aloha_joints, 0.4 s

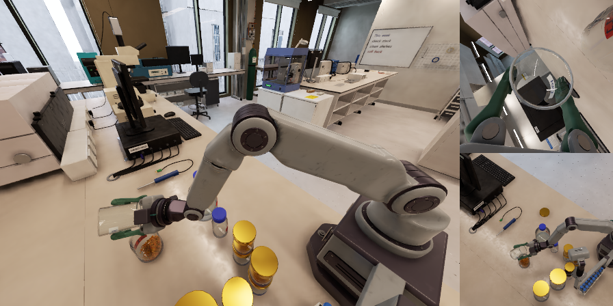R joints -48 64 92 -3 -51 137, 437 495 1108, 62 74 -26, -67 32 -67, 69. Camera 70 406 1484, 65 -50 -57, -61 -79 0
[-0.834, 1.124, 1.606, -0.053, -0.899, 2.394, 0.69]

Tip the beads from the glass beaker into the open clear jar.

[-0.744, 0.903, 1.716, -0.204, -0.722, 2.174, 0.55]
